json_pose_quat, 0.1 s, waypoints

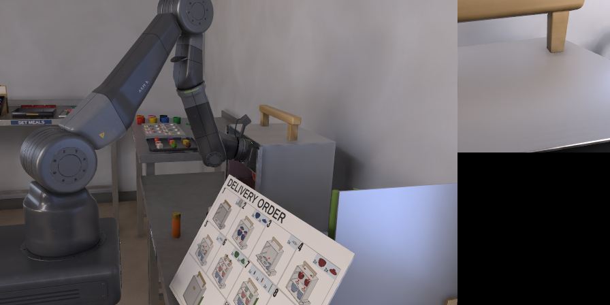R 649 217 1008, 97 -9 -21, -9 -100 0, 71. Base. Camera 169 -844 1306, 27 93 -24, 96 -27 3
{"arm": {"position": [0.649, 0.217, 1.008], "rotation": [0.027, 0.776, -0.035, 0.630], "gripper": 0.071}, "base": [0.000, 0.000, 0.000]}

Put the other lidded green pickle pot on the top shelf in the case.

{"arm": {"position": [0.648, 0.217, 1.010], "rotation": [0.027, 0.774, -0.035, 0.632], "gripper": 0.083}, "base": [0.000, -0.001, 0.000]}
